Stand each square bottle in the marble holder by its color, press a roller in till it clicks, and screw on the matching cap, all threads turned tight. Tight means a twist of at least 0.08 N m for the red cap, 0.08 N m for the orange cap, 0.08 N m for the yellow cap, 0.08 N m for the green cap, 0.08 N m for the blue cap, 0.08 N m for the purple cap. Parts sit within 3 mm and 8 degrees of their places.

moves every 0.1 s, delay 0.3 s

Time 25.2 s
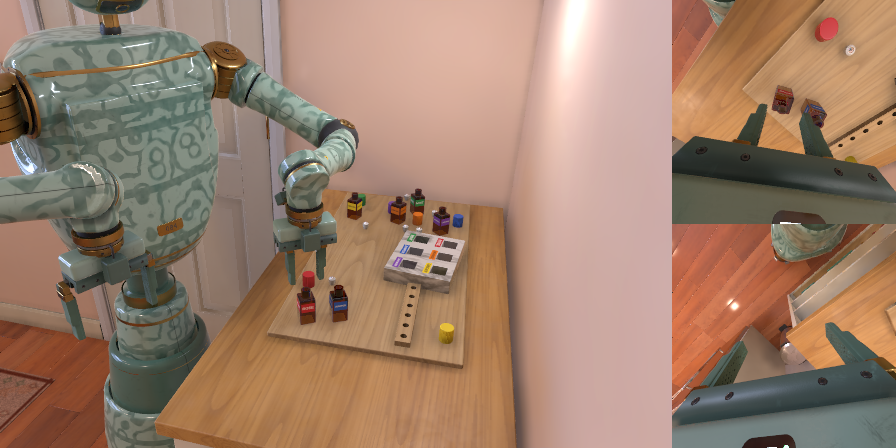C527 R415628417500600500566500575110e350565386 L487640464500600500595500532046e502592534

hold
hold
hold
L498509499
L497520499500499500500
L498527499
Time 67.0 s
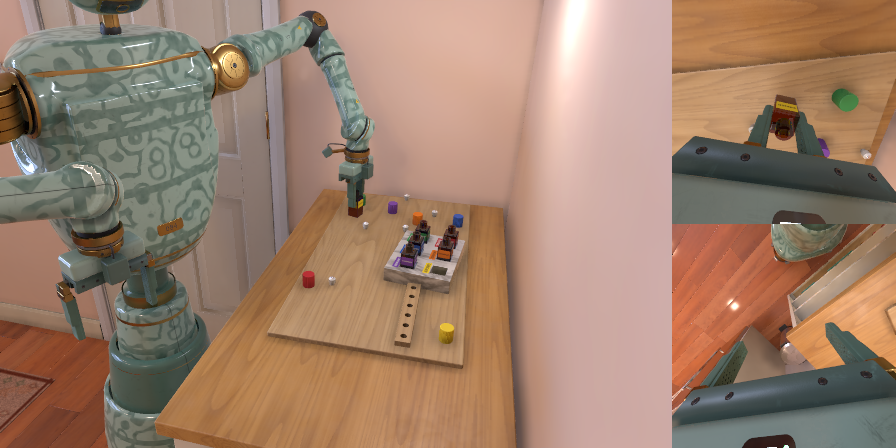C527 R415628417500600500566500575110e349565386 L516650580500600500553500585031e484541613

L529479446500497500500
L529480445499496500500
L528480445500496500500
L528480446500497499500e524566464
L528482445500497499500
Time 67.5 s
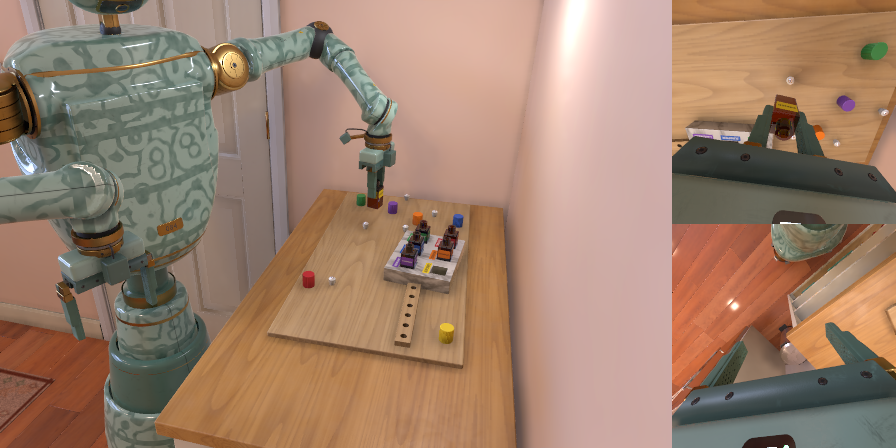C527 R415628417500600500566500575110e349565386 L529635556500600500549500587031e489547611

L529486443500497499500
L529493443501497499500
L530497443501497499500
L530501443500497499500
L528512447500497498500
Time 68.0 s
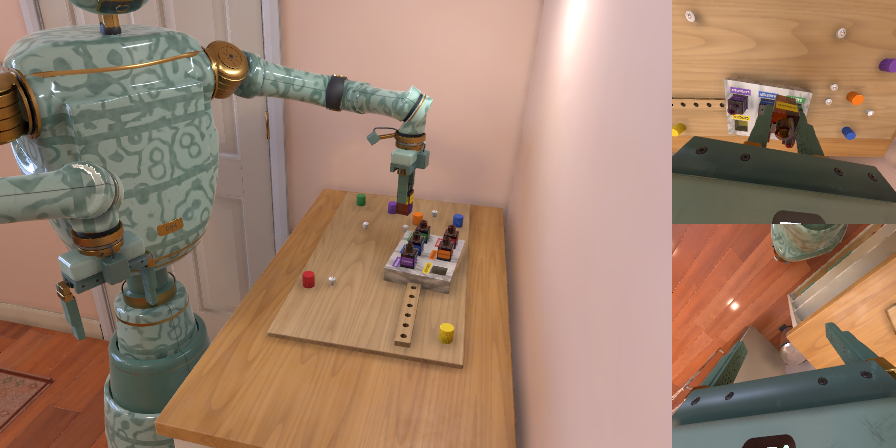C527 R415628417500600500566500575110e350565386 L544626528499600500543501590031e501577590

L524524453500497498500
L517536468
L510541482500499498500
L505532494
L502517500
